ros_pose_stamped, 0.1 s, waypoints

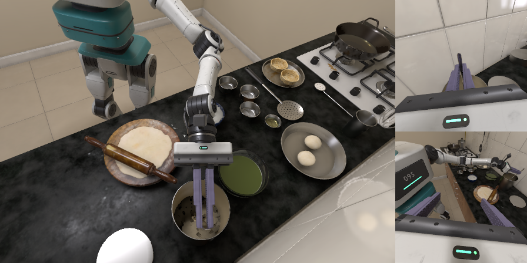R 407 -26 380, -34 77 -54, 93 34 -10, 128. L 713 604 201, 93 26 -27, 27 -96 0, 10. Camera 808 576 671, -55 -7 -83, -23 97 7
right_pose: {position: {x: 0.4074, y: -0.0261, z: 0.3795}, orientation: {x: -0.523, y: -0.705, z: -0.235, w: 0.416}}
right_gripper: {position: 0.1280}
left_pose: {position: {x: 0.7132, y: 0.6035, z: 0.2010}, orientation: {x: -0.790, y: -0.109, z: -0.598, w: 0.082}}
left_gripper: {position: 0.0102}

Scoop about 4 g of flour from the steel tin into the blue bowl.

right_pose: {position: {x: 0.4073, y: -0.0262, z: 0.3795}, orientation: {x: -0.523, y: -0.706, z: -0.235, w: 0.416}}
left_pose: {position: {x: 0.7135, y: 0.6040, z: 0.1731}, orientation: {x: -0.800, y: -0.112, z: -0.584, w: 0.080}}
left_gripper: {position: 0.0003}
